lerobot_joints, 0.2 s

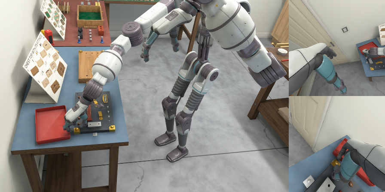R joints 78 -7 -92 29 48 -45 54, 916 140 826, 0 1 -100, 100 1 0, 14, tips 24 34 133, 26 82 135, 8 54 93. L joints 90 65 -42 103 73 -98 29, 646 427 1415, 0 0 -100, -100 0 0, 119, tips 21 14 152, 30 -130 154, 6 -130 154. Torso joints 555. Base. Camera 1181 1109 1906, -45 -63 -64, -86 51 10
{"right_j1.pos": 78.3, "right_j2.pos": -7.3, "right_j3.pos": -91.9, "right_j4.pos": 28.7, "right_j5.pos": 47.9, "right_j6.pos": -45.2, "right_j7.pos": 54.3, "right_grip.pos": 11, "right_thumb_x.pos": 24.2, "right_thumb_y.pos": 34.3, "right_thumb_z.pos": 133.2, "right_index_x.pos": 25.8, "right_index_y.pos": 82.3, "right_index_z.pos": 135.0, "right_middle_x.pos": 8.3, "right_middle_y.pos": 54.4, "right_middle_z.pos": 92.9, "left_j1.pos": 90.0, "left_j2.pos": 64.6, "left_j3.pos": -41.6, "left_j4.pos": 103.3, "left_j5.pos": 73.2, "left_j6.pos": -98.3, "left_j7.pos": 29.3, "left_grip.pos": 100, "left_thumb_x.pos": 21.4, "left_thumb_y.pos": 13.5, "left_thumb_z.pos": 151.9, "left_index_x.pos": 29.9, "left_index_y.pos": -129.6, "left_index_z.pos": 153.6, "left_middle_x.pos": 5.8, "left_middle_y.pos": -130.1, "left_middle_z.pos": 154.5, "t1.pos": 555.3, "forward.pos": 0.0, "left.pos": 0.0, "turn_left.pos": 0.0}

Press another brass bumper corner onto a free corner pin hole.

{"right_j1.pos": 78.3, "right_j2.pos": -7.3, "right_j3.pos": -91.9, "right_j4.pos": 28.8, "right_j5.pos": 47.9, "right_j6.pos": -45.2, "right_j7.pos": 54.3, "right_grip.pos": 6, "right_thumb_x.pos": 24.2, "right_thumb_y.pos": 38.2, "right_thumb_z.pos": 133.2, "right_index_x.pos": 25.8, "right_index_y.pos": 77.4, "right_index_z.pos": 135.0, "right_middle_x.pos": 8.3, "right_middle_y.pos": 54.4, "right_middle_z.pos": 93.1, "left_j1.pos": 90.1, "left_j2.pos": 64.6, "left_j3.pos": -41.6, "left_j4.pos": 103.3, "left_j5.pos": 73.2, "left_j6.pos": -98.3, "left_j7.pos": 29.3, "left_grip.pos": 100, "left_thumb_x.pos": 21.4, "left_thumb_y.pos": 13.5, "left_thumb_z.pos": 151.9, "left_index_x.pos": 29.9, "left_index_y.pos": -129.6, "left_index_z.pos": 153.6, "left_middle_x.pos": 5.8, "left_middle_y.pos": -130.1, "left_middle_z.pos": 154.5, "t1.pos": 555.3, "forward.pos": 0.1, "left.pos": 0.1, "turn_left.pos": 0.0}
